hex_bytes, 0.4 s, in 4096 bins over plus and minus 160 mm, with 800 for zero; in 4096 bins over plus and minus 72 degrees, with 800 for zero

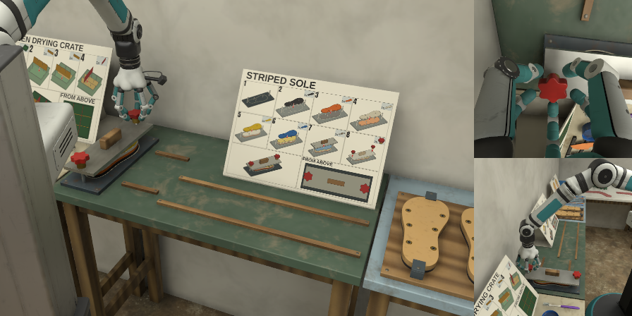R -300 665 1356, 0 100 2, -94 1 -34, 54, tips 0 -35 146, 33 -11 146, 21 28 146, -20 28 146, -33 -11 147. Base. Camera 767, 1 52 85, 100 -1 0

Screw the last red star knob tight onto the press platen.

80280B7FA7E981B3BDA92800800800800800800800800800800800800800800800800800800
